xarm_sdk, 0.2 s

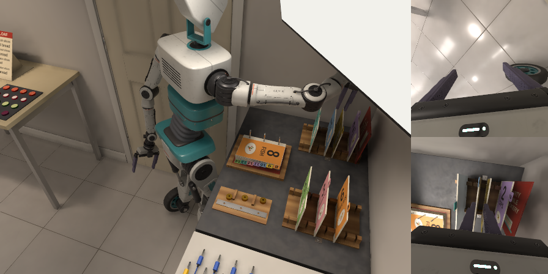R 568 -402 1032, -3 9 -100, 60 -79 -9, 22. L -181 327 393, -34 0 -94, 94 3 -34, 128. Base. Camera -532 -1039 1860, 38 64 -67, 85 -53 -2
right.set_servo_cartesian([568.3, -402.0, 1031.8, -174.9, -1.5, 36.9])
right.set_gripper_position(144)
left.set_servo_cartesian([-181.3, 326.7, 393.0, -160.1, -0.7, 91.4])
left.set_gripper_position(850)
base.move(0.0, 0.0, 0.0)

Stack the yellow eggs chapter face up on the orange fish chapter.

right.set_servo_cartesian([583.8, -411.6, 996.9, -178.2, -0.2, 38.0])
left.set_servo_cartesian([-181.2, 326.6, 392.9, -160.1, -0.7, 91.3])
